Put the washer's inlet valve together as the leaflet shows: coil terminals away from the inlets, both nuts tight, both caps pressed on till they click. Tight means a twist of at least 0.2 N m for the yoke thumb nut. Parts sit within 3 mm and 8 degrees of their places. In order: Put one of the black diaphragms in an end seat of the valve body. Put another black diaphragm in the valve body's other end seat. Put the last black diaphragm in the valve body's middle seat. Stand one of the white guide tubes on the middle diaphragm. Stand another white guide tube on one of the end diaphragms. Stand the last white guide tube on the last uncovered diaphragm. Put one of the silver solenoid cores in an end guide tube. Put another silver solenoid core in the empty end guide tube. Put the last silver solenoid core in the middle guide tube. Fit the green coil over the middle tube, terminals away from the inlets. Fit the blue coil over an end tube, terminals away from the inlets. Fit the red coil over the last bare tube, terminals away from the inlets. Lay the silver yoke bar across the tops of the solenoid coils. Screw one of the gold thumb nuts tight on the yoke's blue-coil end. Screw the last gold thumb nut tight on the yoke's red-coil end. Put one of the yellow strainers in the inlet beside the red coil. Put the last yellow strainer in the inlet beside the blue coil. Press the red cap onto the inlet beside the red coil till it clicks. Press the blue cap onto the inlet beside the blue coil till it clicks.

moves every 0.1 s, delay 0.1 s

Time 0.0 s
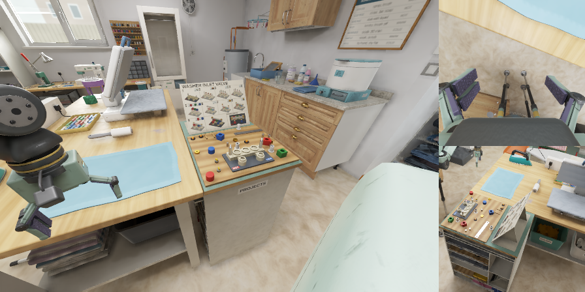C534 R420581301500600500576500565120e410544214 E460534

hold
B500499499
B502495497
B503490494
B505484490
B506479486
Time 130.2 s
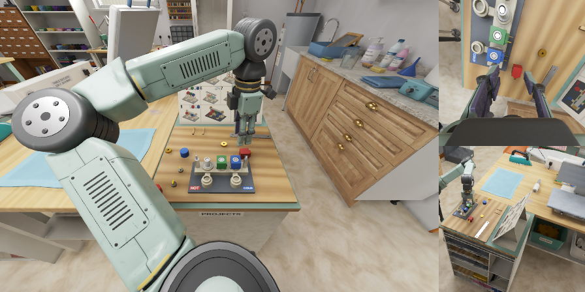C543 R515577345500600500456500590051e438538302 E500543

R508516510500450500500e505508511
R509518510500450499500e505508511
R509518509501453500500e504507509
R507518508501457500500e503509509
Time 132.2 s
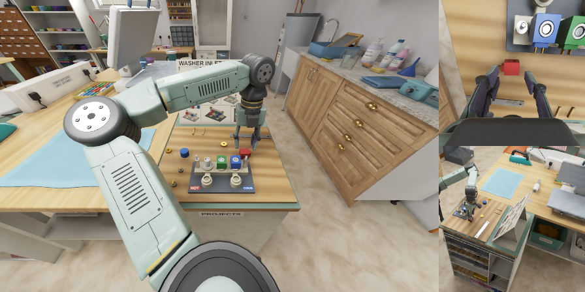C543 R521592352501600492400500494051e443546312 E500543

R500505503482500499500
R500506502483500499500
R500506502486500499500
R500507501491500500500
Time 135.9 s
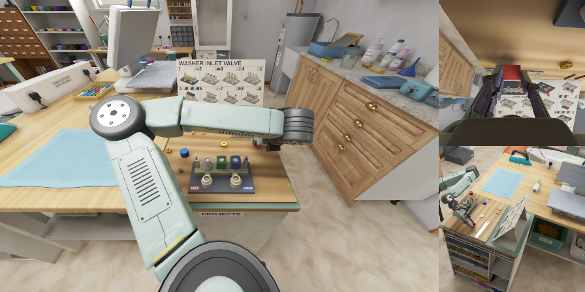C543 R537595359496568573400500494033e449550318 E500543

R503506501506500500500
R501503500503500500500
hold
R500500500
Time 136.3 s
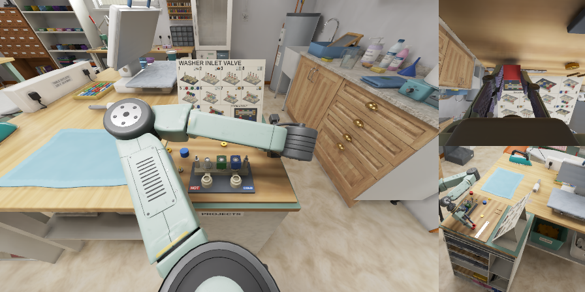C543 R538596359495564576400500494033e450550319 E500543

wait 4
R500502500
R500504500
R500504500
R500502500500500500537
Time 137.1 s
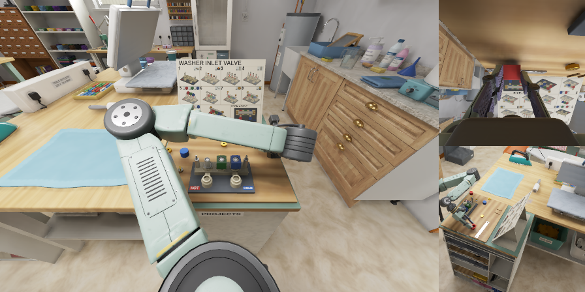C543 R537598359495564577400500494033e450551320 E500543

R500501500
hold
hold
hold
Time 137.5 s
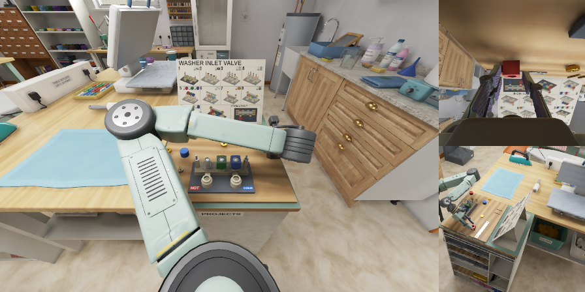C543 R537598359495564577400500494049e450551320 E500543

hold
hold
hold
hold
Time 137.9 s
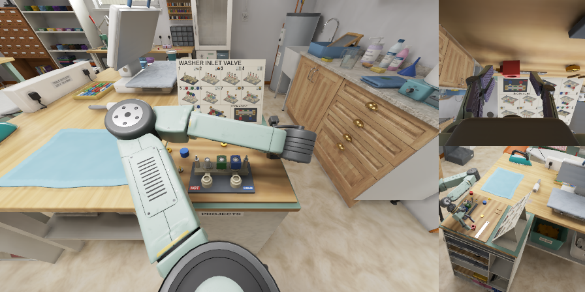C543 R537598359495564576400500494071e450551320 E500543

hold
R500494501498500500500
R500488501495499500500
R500487502492499499500
R500490502488499499500
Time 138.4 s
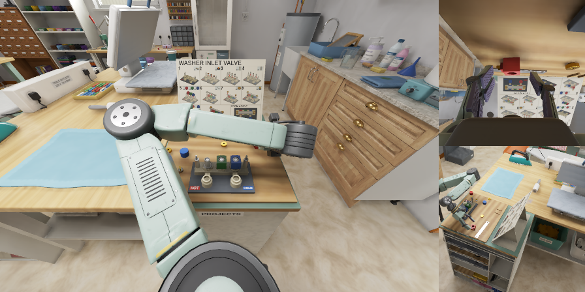C543 R538594360495569572400500493071e450550319 E500543

R500492503485498499500
R500493503482498499500
R500495504480498498500
R499496504479497498480
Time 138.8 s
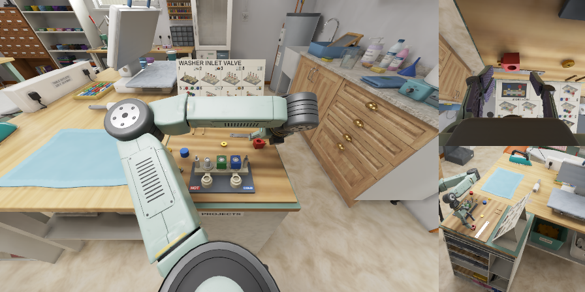C543 R537591361495583556400500491071e451552321 E500543

R499497505478497497500
R500499505479498497500
R500501505480498497500
R500502504481497498500e510496504
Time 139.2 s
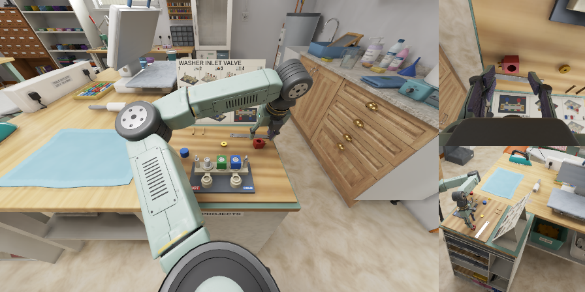C543 R537590363497596527401501487056e455555324 E500543

R500502503483498498500e508494502
R499502503487498498500
R499505502491499498500
R500506502494499499500
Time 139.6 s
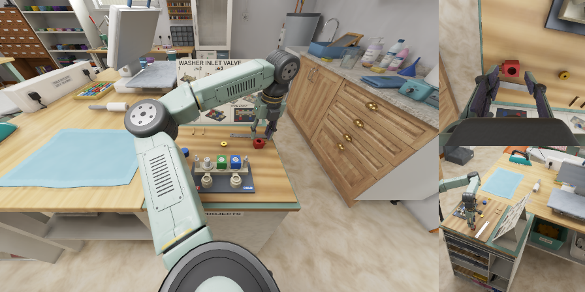C543 R537591364500600504401501484051e458554325 E500543

hold
R500501500499500500500
hold
hold
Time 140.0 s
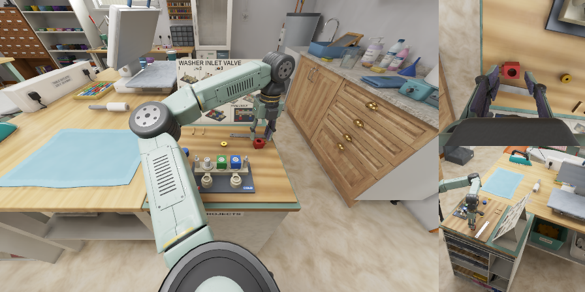C543 R537593364501600500401501484051e458555326 E500543

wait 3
R500502501
R500505501500499500500
R500508501
R500509500
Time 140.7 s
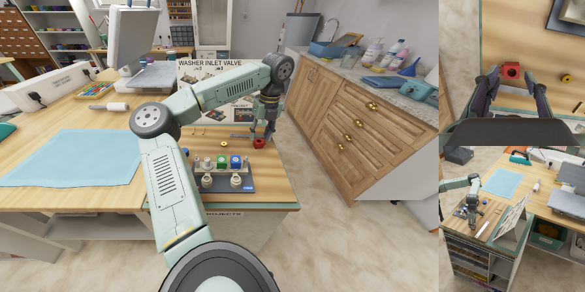C543 R537594364501600500402501483051e458556326 E500543

R500507500
R500505500
hold
hold
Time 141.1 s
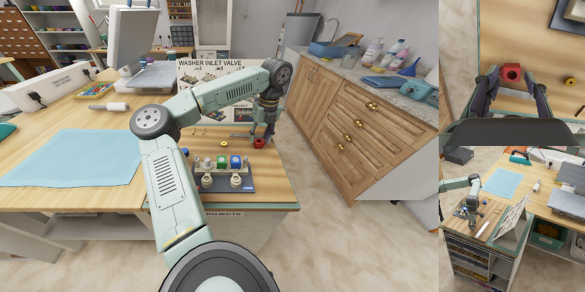C543 R537597365501600500402501483051e458557326 E500543

R500500500500500500460
R500500500500500500460
R500500500500500500460
R500500500500500500460
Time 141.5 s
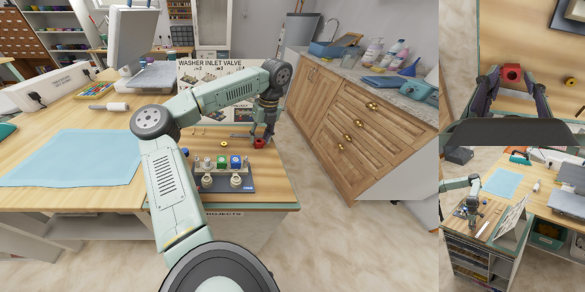C543 R537597365501600500402501483043e458557326 E500543

R500500500500500500461
hold
hold
hold
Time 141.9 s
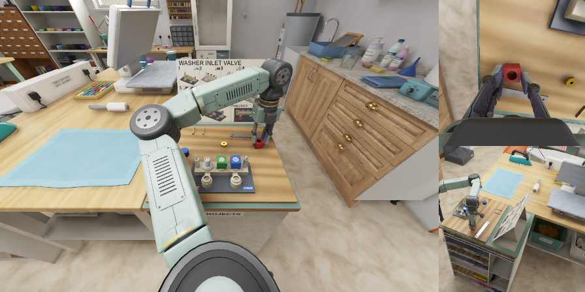C543 R537597365501600500402501483034e458557326 E500543

hold
hold
R496489497500497500500
R490478493500492500500
R479470486500484500500
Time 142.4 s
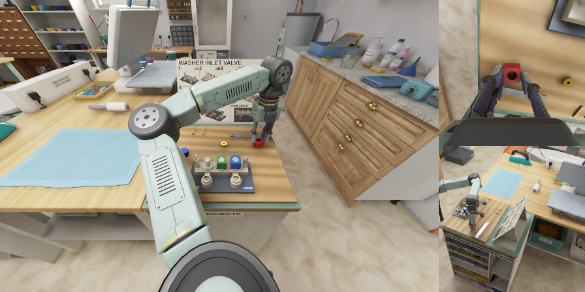C543 R535592363501600500403501477034e456555325 E500543

R470470480500476500500
R463473476500470501500
R459477473499468501500
R457481472499466500500e466486464
